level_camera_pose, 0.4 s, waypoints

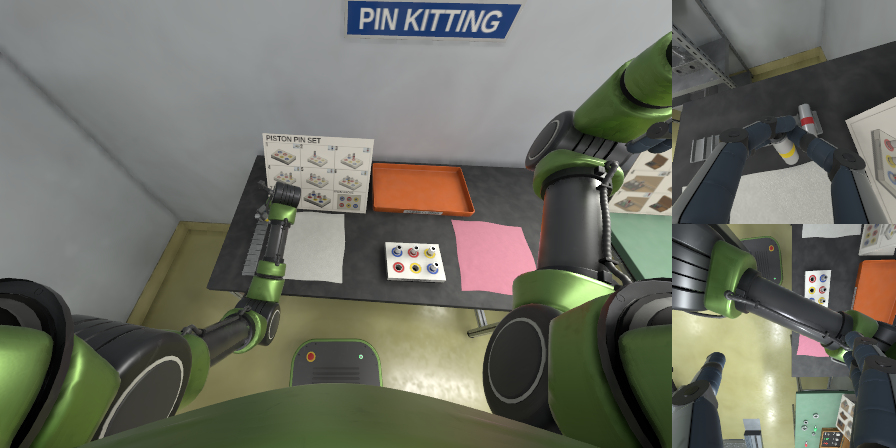R 343 154 131, 0 100 0, 0 0 100, 126, tips 0 -75 146, 12 74 147, -12 74 147. L -278 694 497, -69 73 3, 31 26 91, 2, tips 0 11 144, 12 3 142, -12 -20 147. Base. Head 0 57. Camera 1655, 0 84 54, 100 0 0
R586539283500600500500500600126t500500500i500500500m500500500 L430673374431573503531526591002t500500500i500500500m500500500 B500500500 E500500

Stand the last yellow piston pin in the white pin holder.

L473668378436568534567528569000t500486494i500504498m500523491
